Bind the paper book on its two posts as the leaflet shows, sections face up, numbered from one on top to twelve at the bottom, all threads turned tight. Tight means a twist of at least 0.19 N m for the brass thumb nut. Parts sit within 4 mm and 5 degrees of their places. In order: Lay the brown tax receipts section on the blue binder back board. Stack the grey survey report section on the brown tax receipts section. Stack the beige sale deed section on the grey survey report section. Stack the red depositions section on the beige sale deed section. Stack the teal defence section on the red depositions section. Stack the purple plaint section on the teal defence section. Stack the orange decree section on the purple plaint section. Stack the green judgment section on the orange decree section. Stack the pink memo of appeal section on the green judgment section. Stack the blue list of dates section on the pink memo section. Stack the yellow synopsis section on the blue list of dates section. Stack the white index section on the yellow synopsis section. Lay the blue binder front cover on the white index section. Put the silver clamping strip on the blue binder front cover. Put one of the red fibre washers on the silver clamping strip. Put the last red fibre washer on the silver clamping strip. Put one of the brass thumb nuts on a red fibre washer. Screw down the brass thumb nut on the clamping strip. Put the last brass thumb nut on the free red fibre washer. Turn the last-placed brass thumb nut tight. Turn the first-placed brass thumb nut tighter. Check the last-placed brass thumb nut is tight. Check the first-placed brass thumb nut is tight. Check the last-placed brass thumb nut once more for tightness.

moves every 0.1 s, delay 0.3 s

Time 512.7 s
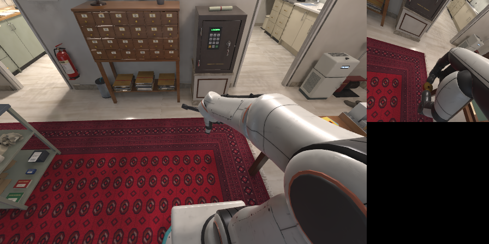C547 R537649380501600500543499590008t525545655i526585656m509564589r486561579l469560572e539534261

B500501504
hold
hold
Rt502508497
hold
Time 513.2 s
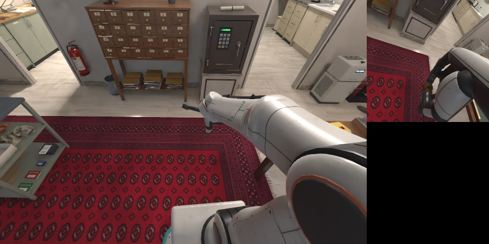C547 R537649380500600500543500590008t525545655i526585656m509564589r486561579l469560572e539534259

hold
B501500500
B504500500
B509499499
B515498499
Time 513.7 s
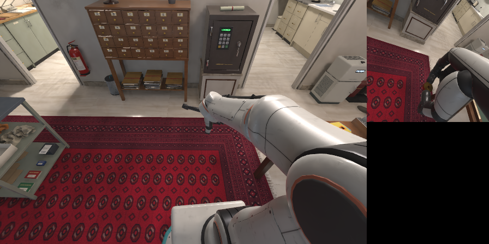C547 R537649380500600500543500590008t525545655i526585656m509564589r486561579l469560572e539534259

B521497498
B527497498
B532497498
B536497498
B541496497
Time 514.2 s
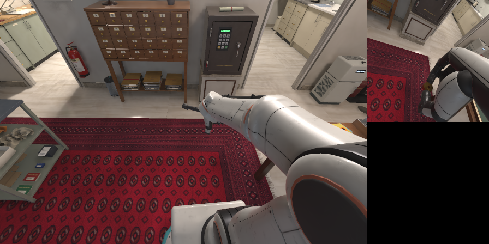C547 R537649380500600501543499590008t525545655i526585656m509564589r486561579l469560572e538534260

B546495496
B550495496
B554494496
B558494496
B561494496
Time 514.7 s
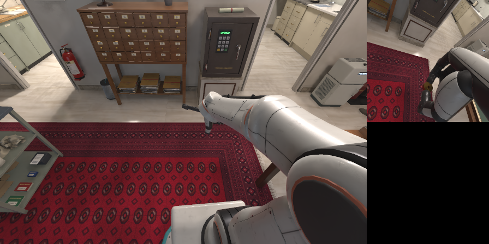C547 R537649380500600501543500590008t525545655i526585656m509564589r486561579l469560572e539534259

B564493495
B567493495
B568493495
B571492494
B572492494
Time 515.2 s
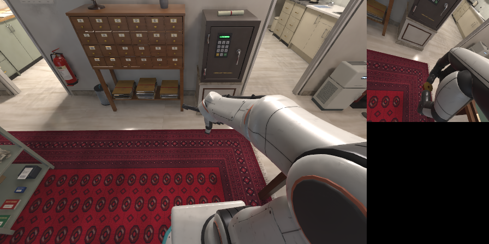C547 R537649380500600500543500590008t525545655i526585656m509564589r486561579l469560572e539534259

B572492495
B573492494
B573492494
B571493495
B571493495
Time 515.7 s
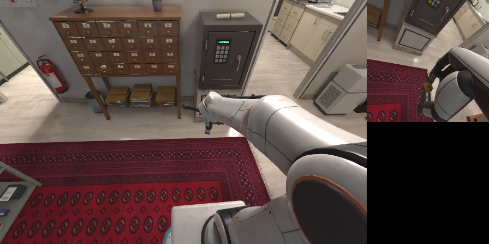C547 R537649379500600500543500590008t525545655i526585656m509564589r486561579l469560572e539534258

B570493494
B567493495
B565493495
B562493495
B560493495
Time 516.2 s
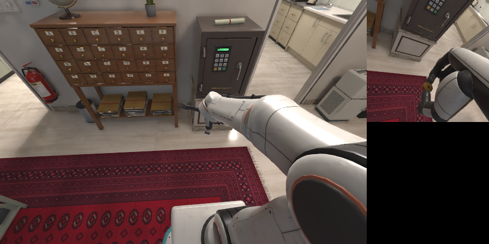C547 R537649379500600500543500590008t525545655i526585656m509564589r486561579l469560572e539534259

B557494496
B552495496
B549495496
B544495497
B539496497
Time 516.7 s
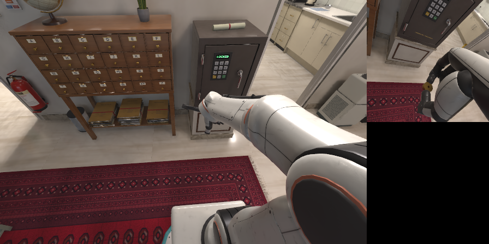C547 R537649379500600500543500590008t525545655i526585656m509564589r486561579l469560572e539534259

B534497497
B529497498
B523497499
B518498499
B513499499
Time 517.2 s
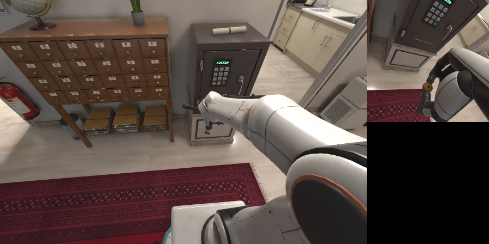C547 R537649379500600500543500590008t526545655i526585656m509564589r486561579l469560572e539534258

B507500499
B503500498
B504500494
B508500488
B513500482
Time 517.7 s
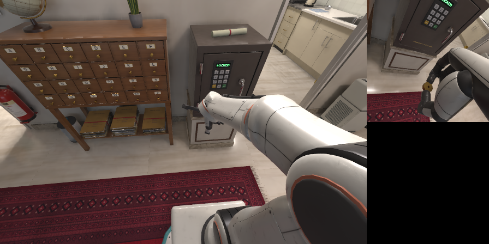C547 R537649379500600500543500590008t526545655i526585656m509564589r486561579l469560572e539534258

B519499475
B524499468
B528499462
B531499456
B536498450
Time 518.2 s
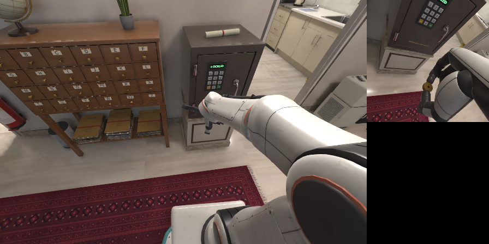C547 R537649380500600501543499590008t525545655i526585656m509564589r486561579l469560572e539534259

B540498445
B543498441
Ri500493497 B547497435
B550497432
B552497428
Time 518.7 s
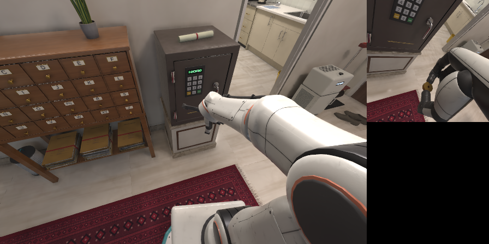C547 R537649379500600500543500590008t526545655i526585656m509564589r486561579l469560572e539534259

B554496424
B557496421
B558496420
B559495418
B560495417
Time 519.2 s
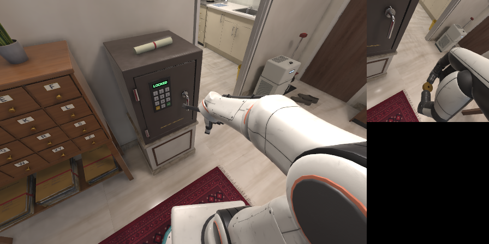C547 R537649380500600500543500590008t526545655i525586656m509564589r486561579l469560572e539534259

B560495417
B561496416
B560496417
B559495418
B558495420
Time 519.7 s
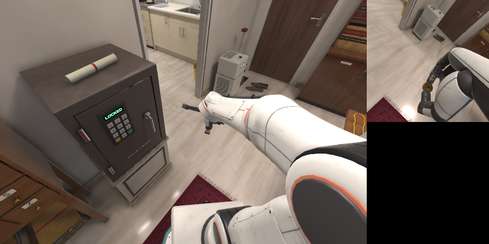C547 R537649379500600500543500590008t526545655i525586656m509564589r486561579l469560572e539534259

B556496422
B553497426
B552497428
B550497432
B547497436
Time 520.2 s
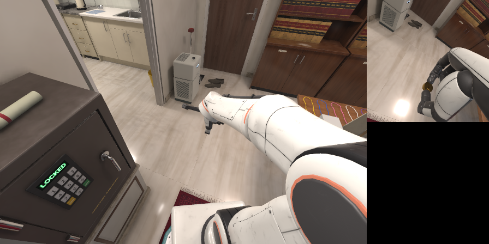C547 R537649379500600500543500590008t526545655i525586656m509564589r486561579l469560572e539534259

B542497441
B539498445
B535498451
B532499456
B527499463
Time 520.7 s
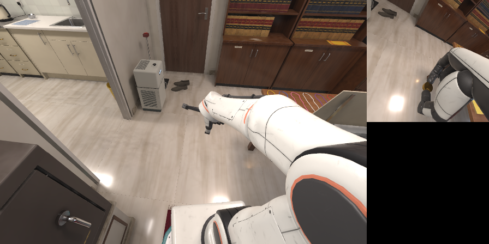C547 R537649379500600500543500590008t526545655i525586656m509564589r486561579l469560572e539534259

B522500469
B518500475
B513500482
B508500489
B504500495
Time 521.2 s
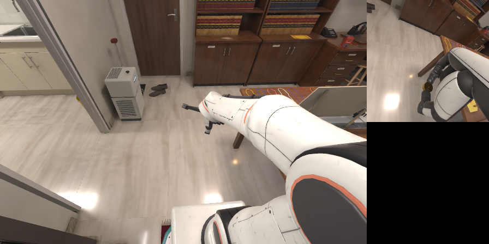C547 R537649379500600500543500590008t526545655i525586656m509564589r486561579l469560572e539534258

B503500499
B505500500
B509500500
B514500500
B518500501
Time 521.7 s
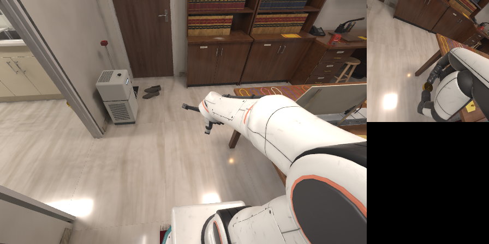C547 R537649379500600500543500590008t526545655i525586656m509564589r486561579l469560572e539534259

B522500500
B526500500
Rt500508496i501493497 B531500500
B535500500
B537500499
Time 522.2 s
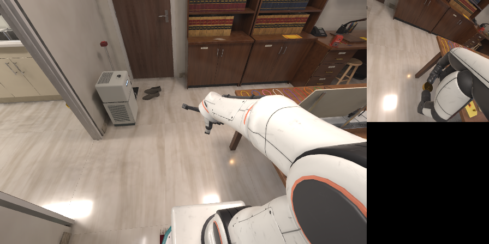C547 R537649380500600500543500590008t526545655i525586656m509564589r486561579l469560572e539534259

B541500499
B544499499
B546500500
B551500500
B555500500
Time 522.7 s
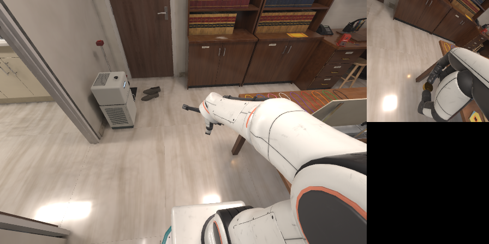C548 R538650374500600499543501590008t525546654i525586656m509564589r486561579l469560572e540533248

B559500500
B560500499
B562500499
B564500500
B567500500
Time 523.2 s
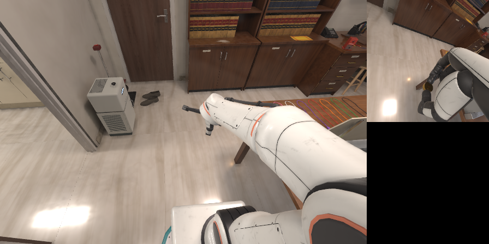C548 R537648373500600500543500590008t525546654i525586656m509564589r486561579l469560572e540534246

B569500499
B571500499
B571500499
B573500499
B572500500
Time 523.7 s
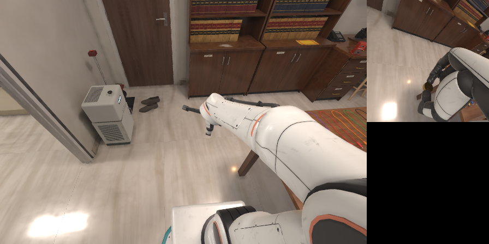C548 R537648373500600500543500590008t525546654i525586656m509564589r486561579l469560572e540534246

B573499500
B576500499
B576500499
B575500499
B574500500
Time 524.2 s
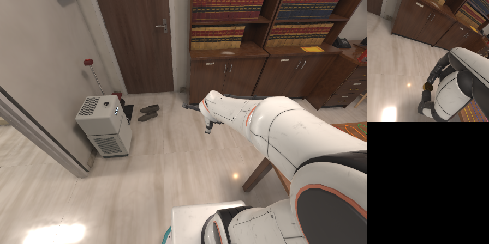C547 R537648379500600500543500590008t525546654i525586656m509564589r486561579l469560572e539532258

B574500500
B573500499
B573500499
B572500499
B569500499
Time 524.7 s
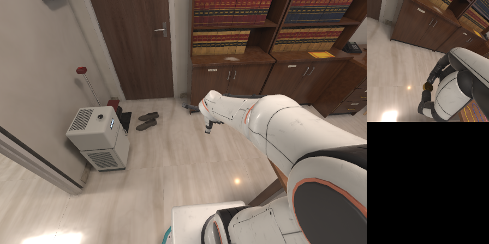C547 R537648380500600500543500590008t525546654i525586656m509564589r486561579l469560572e539532258

B568500500
B566500500
B564500499
B561500499
B559500500
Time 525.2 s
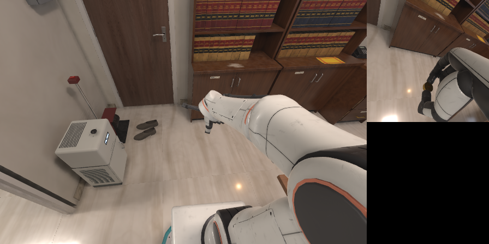C547 R537648379500600500543500590008t525546654i525586656m509564589r486561579l469560572e539532258

B556500500
B553500499
B550500499
B547500500
B544500500
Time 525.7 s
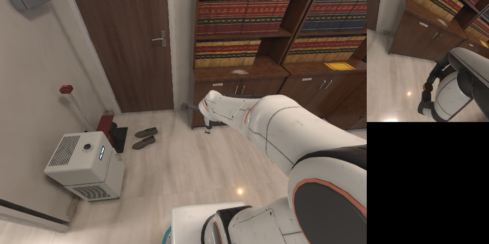C547 R537648379500600500543500590008t525546654i525586656m509564589r486561579l469560572e539532258

B540500500
B537500499
Rt501507498 B533500499
B529500500
B525500500
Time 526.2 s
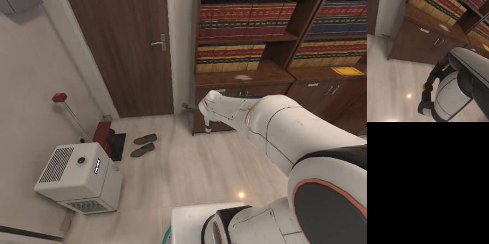C547 R537648379500600500543500590008t525546654i525586656m509564589r486561579l469560572e539532258

B521500500
B517500500
B512500500
B508500500
B504500500
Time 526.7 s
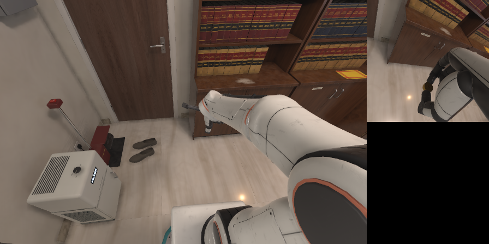C547 R537648379500600500543500590008t525546654i525586656m509564589r486561579l469560572e539532258

B503500498
B505500493
B509500487
B514500480
B519499474
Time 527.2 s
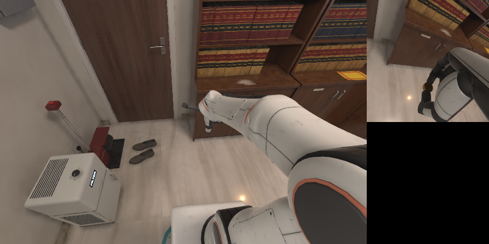C547 R537648380500600500543500590008t525546654i525586656m509564589r486561579l469560572e539532258

B524499467
B528499461
B532499456
B536499450
B539498444
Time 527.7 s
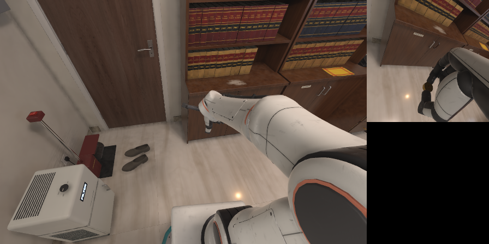C547 R537648380500600501543500590008t525546654i525586656m509564589r486561579l469560572e539532258

B543497439
B546497436
B549497432
B552497428
B554496424
